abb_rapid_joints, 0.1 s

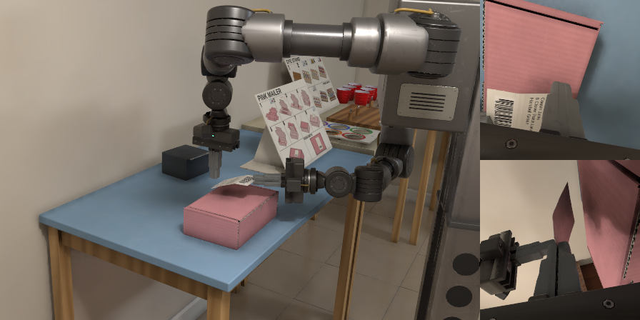R joints -4 -5 -71 93 65 -2 -97, 417 56 130, 99 11 -6, -7 2 -100, 0. L joints 92 13 -111 92 -69 1 64, 521 108 153, 0 0 -100, 97 -25 0, 0. Torso joints 836. Base. Camera 208 1336 629, 19 -93 -33, -98 -21 5
T_ROB_R: MoveAbsJ [-3.7,-5.4,-70.7,93.4,64.6,-2.0,-97.3], vmax, fine, tool0;
T_ROB_R: g_MoveTo 0.2;
T_ROB_L: MoveAbsJ [91.7,12.6,-111.2,91.9,-69.2,0.9,64.3], vmax, fine, tool0;
T_ROB_L: g_MoveTo 0.0;
Set_torso [835.9];
Set_base [0.0,0.0,0.0];

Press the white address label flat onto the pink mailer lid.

T_ROB_R: g_MoveTo 0.3;
T_ROB_L: MoveAbsJ [91.7,12.6,-111.2,91.8,-69.2,0.9,64.3], vmax, fine, tool0;
